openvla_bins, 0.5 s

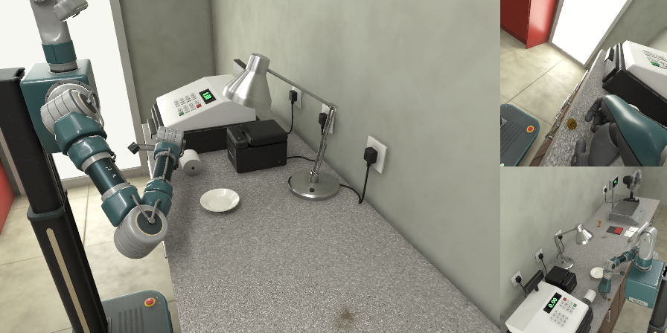R -289 47 1239, -6 88 48, -31 -47 83, 20, tips 16 22 106, 17 71 108, 6 43 74, -10 40 66, -21 39 59. Camera 679, -2 -87 -50

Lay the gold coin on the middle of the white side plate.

114 130 135 128 125 129 55 128 128 128 128 128 128 128 128 128 128 128 128 128 128 128
